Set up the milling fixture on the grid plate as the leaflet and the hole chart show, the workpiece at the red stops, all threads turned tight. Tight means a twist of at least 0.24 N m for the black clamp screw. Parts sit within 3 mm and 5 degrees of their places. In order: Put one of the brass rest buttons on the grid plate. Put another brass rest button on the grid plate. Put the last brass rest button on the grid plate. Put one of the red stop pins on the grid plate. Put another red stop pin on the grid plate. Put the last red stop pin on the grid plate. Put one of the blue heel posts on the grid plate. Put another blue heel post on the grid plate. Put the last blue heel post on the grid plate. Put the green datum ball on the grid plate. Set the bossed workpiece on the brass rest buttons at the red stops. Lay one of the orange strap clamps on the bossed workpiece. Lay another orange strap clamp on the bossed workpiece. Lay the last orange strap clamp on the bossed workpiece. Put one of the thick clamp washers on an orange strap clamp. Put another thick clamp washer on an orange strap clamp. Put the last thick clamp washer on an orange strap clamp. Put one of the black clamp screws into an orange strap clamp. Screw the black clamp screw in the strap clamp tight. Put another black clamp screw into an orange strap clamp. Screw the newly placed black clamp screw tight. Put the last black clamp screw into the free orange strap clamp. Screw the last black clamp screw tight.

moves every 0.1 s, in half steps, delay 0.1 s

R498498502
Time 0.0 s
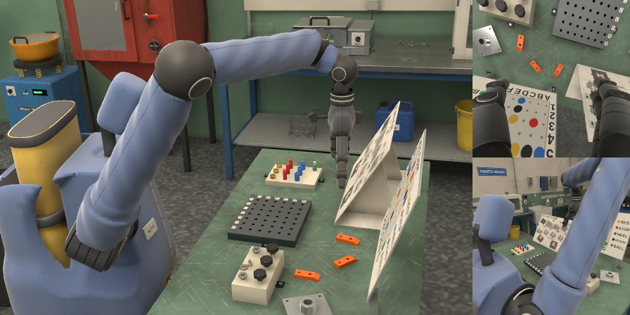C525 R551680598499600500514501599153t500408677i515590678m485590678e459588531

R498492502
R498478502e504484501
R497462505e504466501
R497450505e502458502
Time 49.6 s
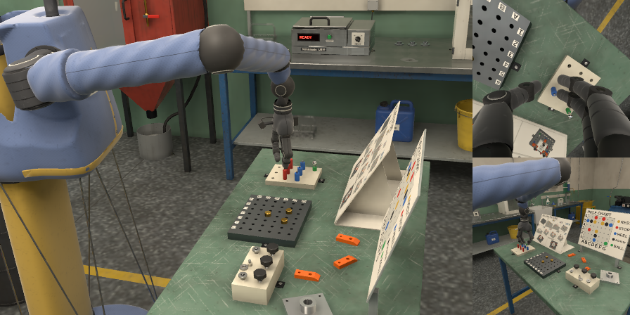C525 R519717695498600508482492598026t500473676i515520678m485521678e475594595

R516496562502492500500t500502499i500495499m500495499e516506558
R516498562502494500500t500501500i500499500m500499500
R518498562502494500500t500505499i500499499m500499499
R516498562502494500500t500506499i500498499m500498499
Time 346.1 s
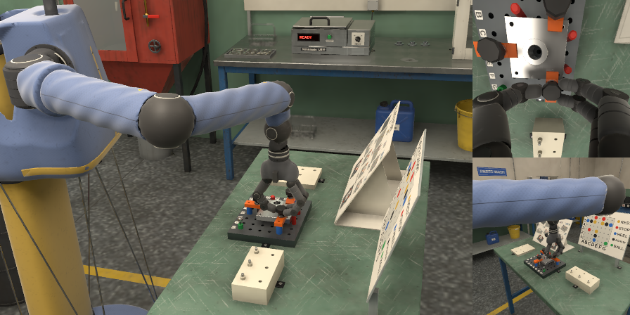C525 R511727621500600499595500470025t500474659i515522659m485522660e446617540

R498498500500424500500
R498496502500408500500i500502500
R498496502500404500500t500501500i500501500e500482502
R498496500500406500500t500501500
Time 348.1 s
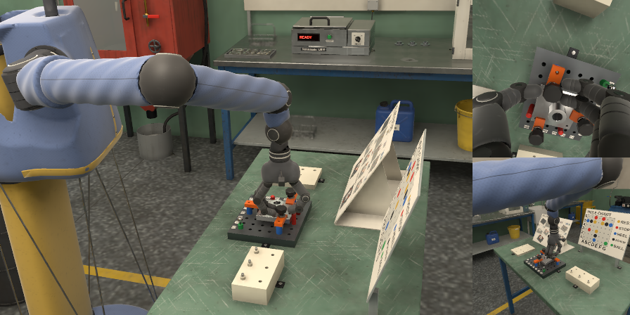C525 R512727621500600499400500499031t500473658i515526660m485526660e448596545

R499498504500402500500e504480510
R497496505500402500500
R496496503500402500500
R496498503498402500500e504478514
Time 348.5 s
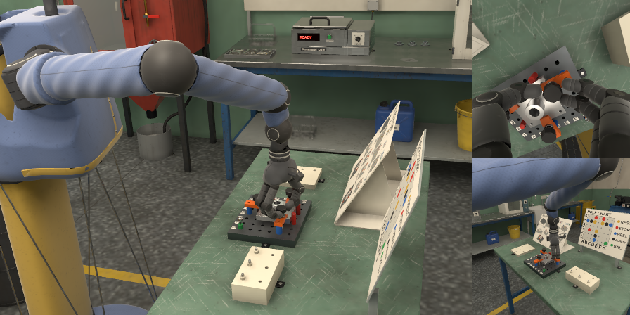C525 R512727621500600500434500424031t500473659i515526660m485526660e449590548

R498498502498402500500
R498496502498402500500e505474515
R496496503500402502500
R496496503500408500500t500505500i500495500m500495500
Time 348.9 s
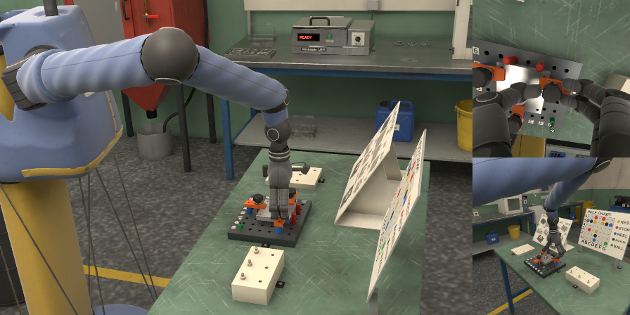C525 R511727621500600499494499400031t500473659i515526660m485526660e450585551

R496496503500428500500t500502500e499510496
R496496501500452500500t500499500m500495500
R498498500500476500500t500499500i500500501m500499500e499516492
Rt500502499i500499500
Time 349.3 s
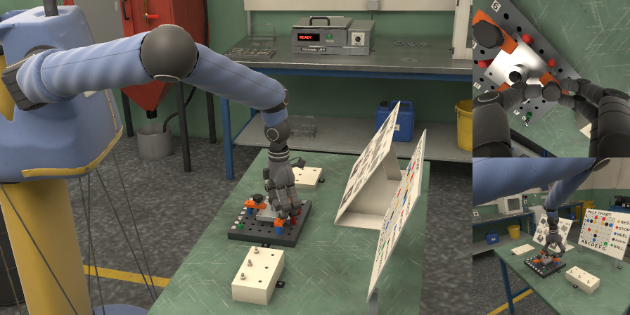C525 R511727621500600500540499409026t500473659i515522660m485521660e450583551

Rt500505498i500497499m500498499
hold
R498496502500514500500t500505498i500497498m500496498
R500496502500550500500i500497499m500495498
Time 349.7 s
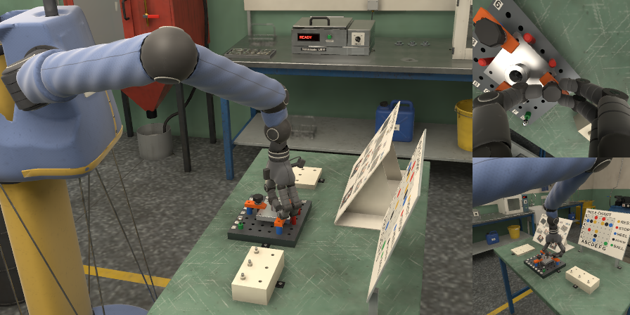C525 R511727621500600500538499407023t500476658i515521660m485521660e450585551

R500498502500582500500
R500496502500594500500t500505498i500497499e497530484
R500496502500598500500i500497499m500495498
R500498502500598498500t500506498i500496499e498528488
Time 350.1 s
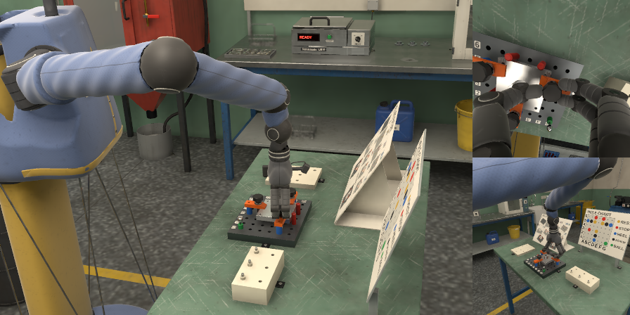C525 R511727621500600500481500402023t500476658i515521660m485521660e449589548

R500498502500596498500
R500496500502596500500
R500498500502596500500e496530486
R500498500500596500500
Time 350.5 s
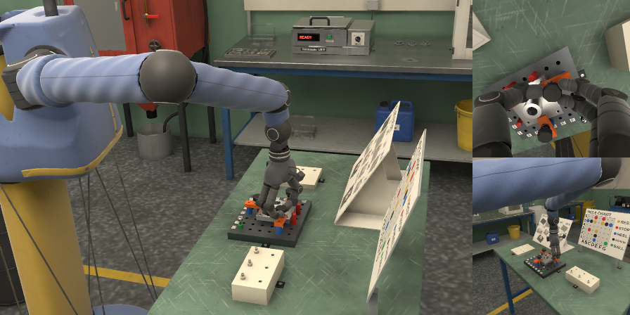C525 R512727621500600500420500440022t500476659i515520660m485521660e448595545

R500498500500596500500
R498498500500598500500e496528488
R498498500500598500500
R498498500500596500500e499520496
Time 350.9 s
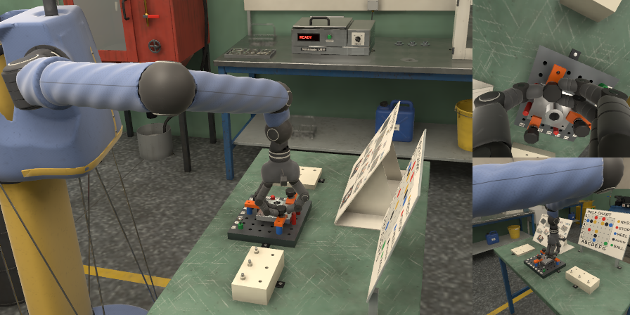C525 R512727621500600500400500509022t500477659i515521660m485521660e448600543

R498498500500596500500
R498498500500596498500
R498498500500596498500e497524492
R498498500502598500500
